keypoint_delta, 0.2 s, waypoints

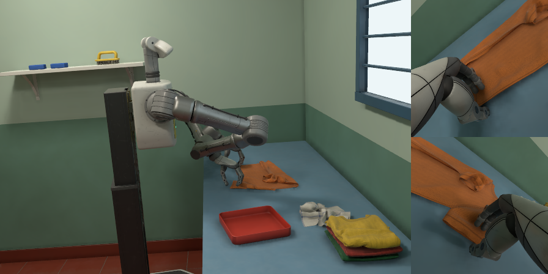R 85 657 1870, 5 100 -1, 98 -5 -18, 38, tips 14 24 134, 25 77 136, 6 78 136, -12 78 132. L 116 657 2164, 5 100 0, -100 5 -7, 38, tips 14 -24 134, 25 -77 136, 7 -78 135, -11 -78 131. Base. Camera 1482, -2 22 98, 100 7 0

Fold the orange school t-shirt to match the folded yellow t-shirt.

R500508501504499499495500501t500500500i500500500m500500500r500499500 L500508500495500500504500500t500500500i500501500m500501500r500500500 B500500500
